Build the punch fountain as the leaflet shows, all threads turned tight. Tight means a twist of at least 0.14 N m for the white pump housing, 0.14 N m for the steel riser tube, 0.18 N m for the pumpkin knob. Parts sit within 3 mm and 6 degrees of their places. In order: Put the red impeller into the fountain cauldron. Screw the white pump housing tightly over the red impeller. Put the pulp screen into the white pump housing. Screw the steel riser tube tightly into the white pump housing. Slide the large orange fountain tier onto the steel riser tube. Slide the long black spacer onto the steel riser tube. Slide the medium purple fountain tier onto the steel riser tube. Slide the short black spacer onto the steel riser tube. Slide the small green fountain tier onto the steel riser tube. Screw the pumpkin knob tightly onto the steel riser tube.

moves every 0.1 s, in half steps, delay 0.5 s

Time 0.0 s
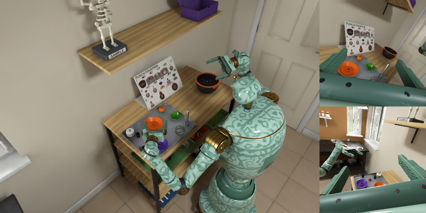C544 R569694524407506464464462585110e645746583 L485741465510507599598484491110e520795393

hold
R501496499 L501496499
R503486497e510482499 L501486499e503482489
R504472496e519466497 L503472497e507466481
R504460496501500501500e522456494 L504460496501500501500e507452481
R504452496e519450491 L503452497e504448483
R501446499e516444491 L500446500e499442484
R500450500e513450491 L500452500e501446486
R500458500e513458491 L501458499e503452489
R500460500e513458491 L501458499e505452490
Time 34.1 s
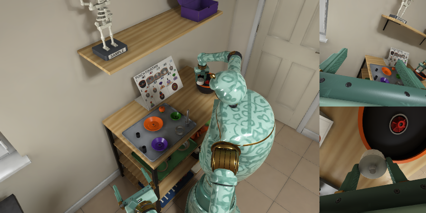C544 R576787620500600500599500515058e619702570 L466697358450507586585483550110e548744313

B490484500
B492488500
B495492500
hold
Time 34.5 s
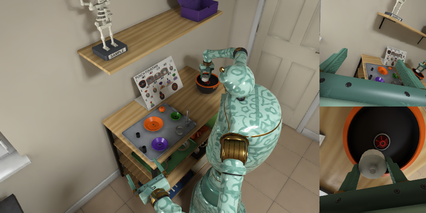C544 R586787630500600501599500515058e629702579 L477697368450507586585484550110e558744323

hold
hold
hold
hold
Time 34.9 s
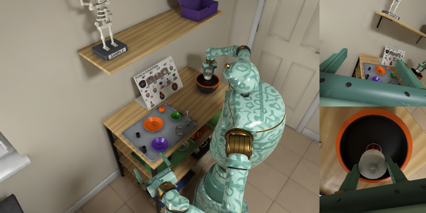C544 R592787635500600500599500515058e634702583 L482697373450507586585484550110e562744327

hold
hold
hold
hold
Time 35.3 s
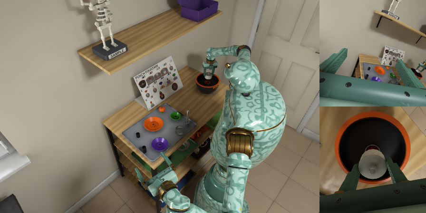C544 R592786635500600501599500515058e634702583 L482698373450507586585483550110e562744327

hold
R501512501
R503526503
R504530502
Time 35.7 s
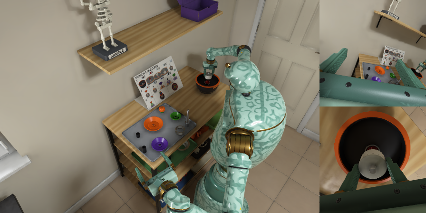C544 R592787635500600501599500515058e634702583 L482697373450507586585483550110e562744327

R504524502
R503514500
hold
hold
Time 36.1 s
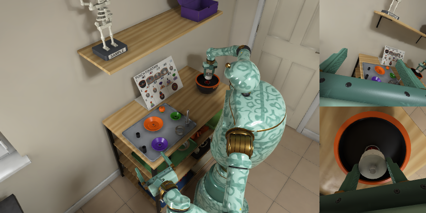C544 R592789635500600500599500515058e633703584 L482697373450507586585483550110e562744327

hold
R499504501
R499508501
R497510500
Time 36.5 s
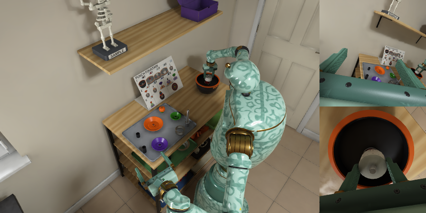C544 R593793635500600501599500515058e631704584 L482697373450507586585483550110e562744327

R500510500
R500512500
R500512500
R499510501
R499510501
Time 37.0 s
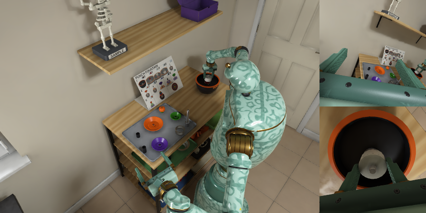C544 R592794636500600501599500515058e630704584 L482697373450507586585483550110e562744327

R499510501
R500510500
R500510500
R500510500
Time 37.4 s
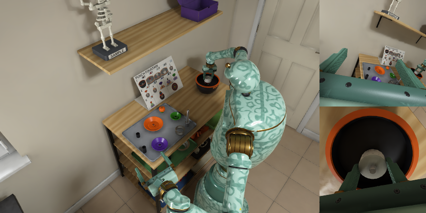C544 R592797636500600500599500515058e629705585 L482697373450507586585483550110e562744327

R500512500
R500512500
R500510500
R500498500
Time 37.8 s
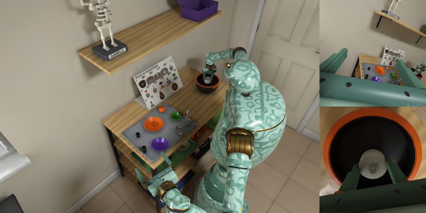C544 R592799636500600501599500515058e628706585 L482697373450507586585483550110e562744327

hold
hold
hold
hold
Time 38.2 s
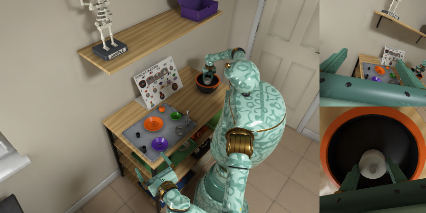C544 R591801636500600500599500515058e626707585 L482698373450507586585483550110e562744327

hold
R501498501
R501494501
R501492501
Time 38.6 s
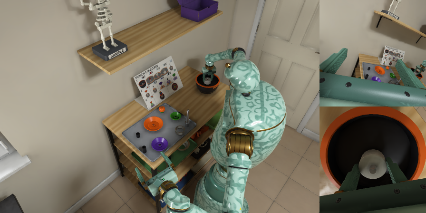C544 R591801636500600500599500515058e627707585 L482698373450507586585483550110e562744327

R500500500
hold
hold
hold
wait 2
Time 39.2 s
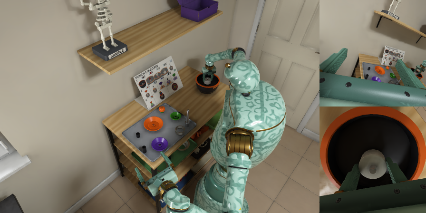C544 R591801636500600500599500515058e627707585 L482697373450507586585483550110e562744327

R501500501500550500505
R501500501500600500500
R503500500500622500500
R503500500499622501500
R503500500499622501500
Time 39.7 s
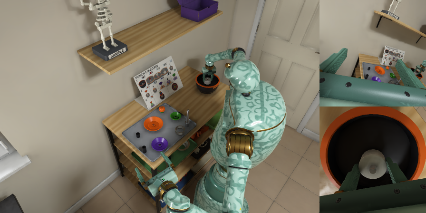C544 R591801636500600500599500515058e627707585 L482697373450507586585483550110e562744327

R501500501499624501500
R501500501500624500500
R500500500500624500500
R500500500497624500500
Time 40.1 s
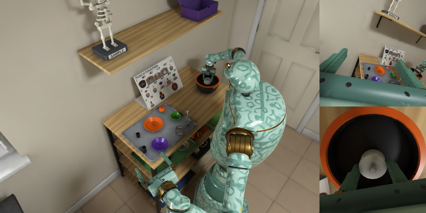C544 R592801636500600501581500441058e627707585 L482698373450507586585483550110e562744327

R500500500499624501500
R501500501499624501500
R501500501499624501500
R501500501499624501500
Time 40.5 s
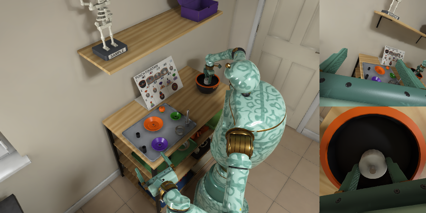C544 R592801636500600501504501400058e627707585 L482698373450507586585483550110e562744327

R500500500497624503500
R500500500497624503500
R500500503500622503500
R500498503500622503500
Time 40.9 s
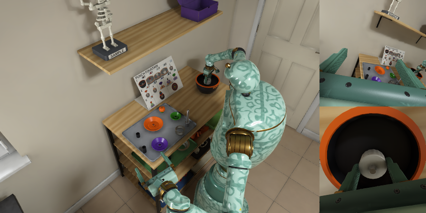C544 R592801635501600501424501435058e627707585 L482698373450507586585483550110e562744327

R500498503500624503500
R501498501500624503500
R501498501501624501500
R501498501500624500500
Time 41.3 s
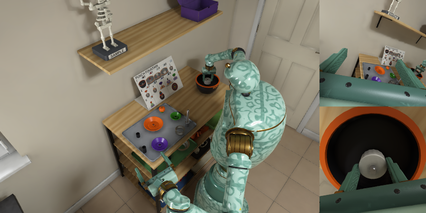C544 R592801635501600500402501518058e626707585 L482698373450507586585483550110e562744327

R501500501500616500512
R501498501500572500500
R501498501500528500500
R500500500
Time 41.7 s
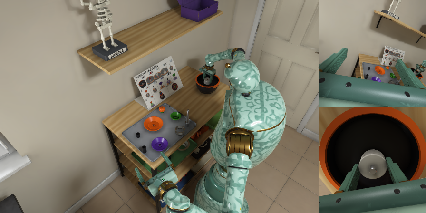C544 R591802635500600500452500588058e626707585 L482697373450507586585483550110e562744327

R500500500500492500500
R501500499500450500500
R501500499500404500500
R500500500501380499500
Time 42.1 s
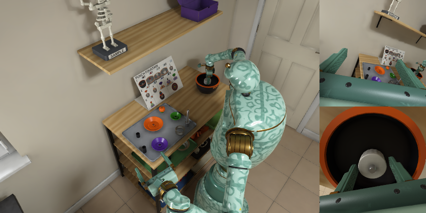C544 R592801636500600500506500600070e626707585 L482697373450507586585483550110e562744327

R500500500503378500500
R500500500501376501500
R500498500500376500500
R500498500501378499500
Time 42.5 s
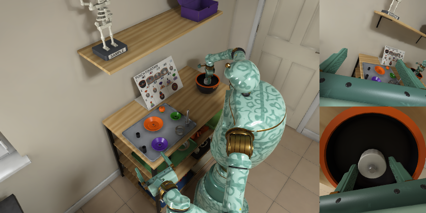C544 R592801636500600500472500596070e626707585 L482697373450507586585483550110e562744327

R501500499501376499500
R501500499500376500500
R500500500500376500500
R500500500501376499500
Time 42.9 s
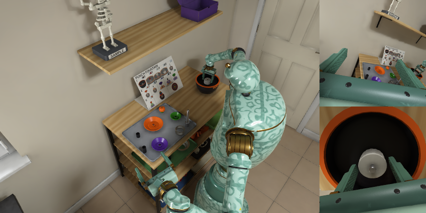C544 R592801636500600500408500538070e626707585 L482697373450507586585483550110e562744327

R500500500501378499500
R500498500500376500500
R500498500500376500500
R500500500501376501500
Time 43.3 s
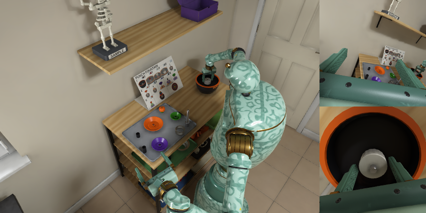C544 R592802636500600500413500451070e626707585 L482697373450507586585483550110e562744327

R500500500503378500500
R501500499503376500500
R501498499501376499500
R500498500500376500500
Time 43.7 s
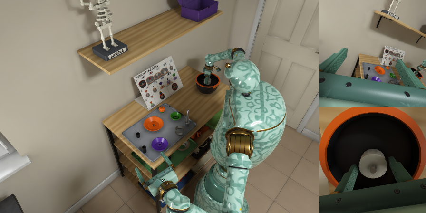C544 R592801636501600500484500401070e626707585 L482697373450507586585483550110e562744327

R500500500500376500500
R501500501501376499500
R500500500503386500495
R500500500501426501500
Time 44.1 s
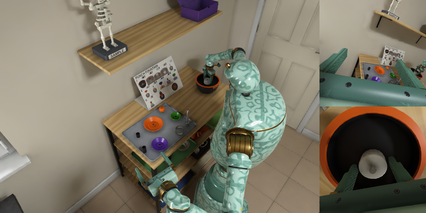C544 R592802636500600501567500426070e626707585 L482697373450507586585483550110e562744327

R500498500500472500495
hold
R500500500500500500495
hold
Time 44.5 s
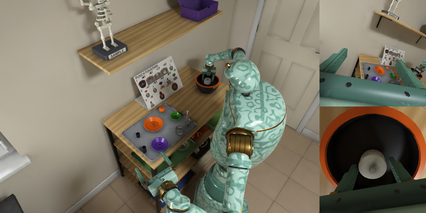C544 R592802636500600501600500504065e626707585 L482697373450507586585483550110e562744327

hold
R501500499500500500495
hold
hold
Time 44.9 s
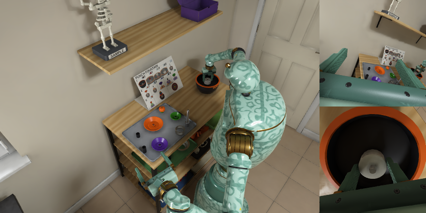C544 R592801636500600501599500516058e626707585 L482697373450507586585483550110e562744327

R501500499500550500500
R501500499499600501500
R500500500499624501500
R500500500499624501500
R500500500499622501500
R500500500499624501500
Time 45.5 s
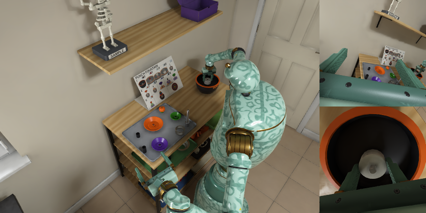C544 R592801636500600501600500504058e626707585 L482698373450507586585483550110e562744327

R500500500499624501500
R500500500499624501500
R500500500499624501500
R499500501499622501500
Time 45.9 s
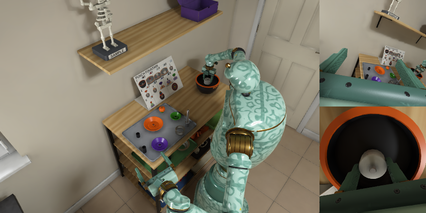C544 R592802636501600500566500425058e626707585 L482697373450507586585483550110e562744327

R499500501499624501500
R500500503499622501500
R500500503499624501500
R500500503499624501500
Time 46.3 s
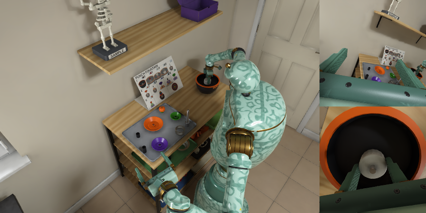C544 R592802635500600501483501402058e626707585 L482697373450507586585483550110e562744327

R500500503498624504500
R500500503500624503500
R500500503500624503500
R500500503500624503500
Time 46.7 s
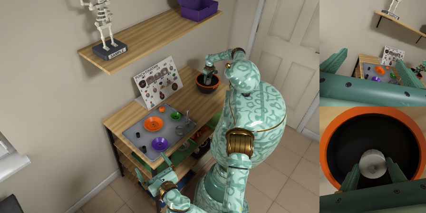C544 R592802635501600501412501452058e626707585 L482698373450507586585483550110e562744327

R501500504500624503500
R503500503501624501500
R503500503501624501500
R503500503501614501512
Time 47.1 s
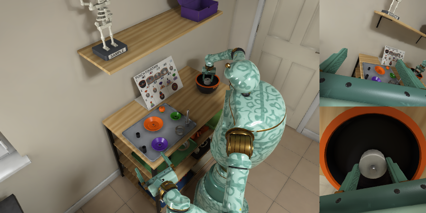C544 R592802635501600500408501538058e626708585 L482698373450507586585483550110e562744327

R503500503500574500500
R501500501500528500500
hold
R500500500501492501500
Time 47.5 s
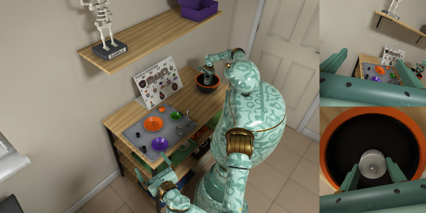C544 R591802635500600500472500596058e626708585 L482698373450507586585483550110e562744327

R501500499500456500500
R501500499501416499500
R500500500501396499500
R500498500500392500500
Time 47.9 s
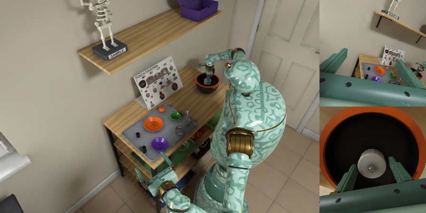C544 R592802636500600500505500600070e626708585 L482697374450507586585483550110e562744327

R500498500500392500500
R500498500501392501500
R500500500501392501500
R500500500501392499500
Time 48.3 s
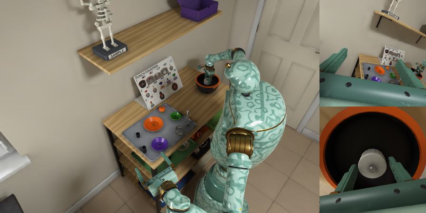C544 R592802636500600501457500590070e626707585 L482697373450507586585483550110e562744327

R500500500501392499500
R500500500500392500500
R500500500500392500500
R500500500501392499500
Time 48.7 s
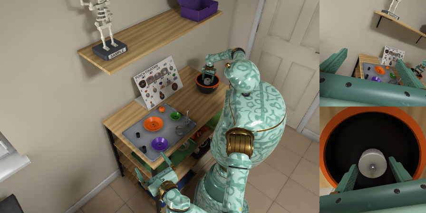C544 R592802636500600500406500533070e626707585 L482697373450507586585483550110e562744327

R501498499501390499500
R501498499500392500500
R500498500500392500500
R500500500501398499495
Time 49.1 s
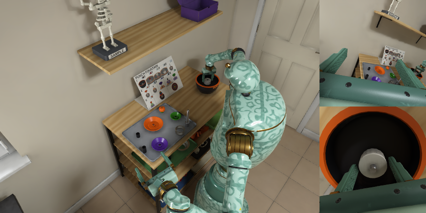C544 R592802636500600500410500457070e626708585 L482697373450507586585483550110e562744327

R500500500501436499500
R500500500500476500500
R500500500500496500495
hold
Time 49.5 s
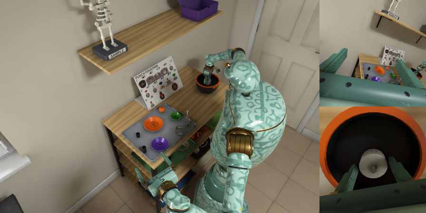C544 R592802636500600500467500405070e626708585 L482697373450507586585483550110e562744327

R501500501500500500495
hold
R501500501
hold
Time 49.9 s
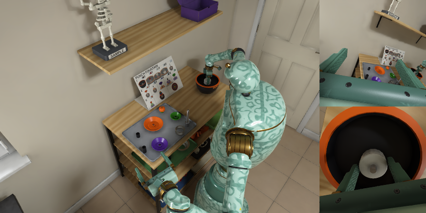C544 R592802636501600500496500400060e626708585 L482697373450507586585483550110e562744327

R501500501501502501495
hold
R501500501500500500500
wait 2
R501500501500548500500
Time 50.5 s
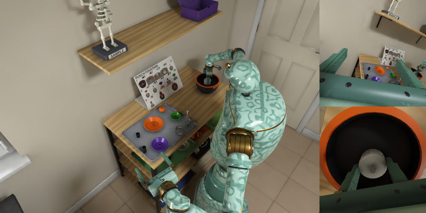C544 R592802635500600500496500400058e626708585 L482698373450507586585483550110e562744327

R501500501500596500500
R501500501500618500500
R501500501499620501500
R501500501499622501500
R501500501499622501500
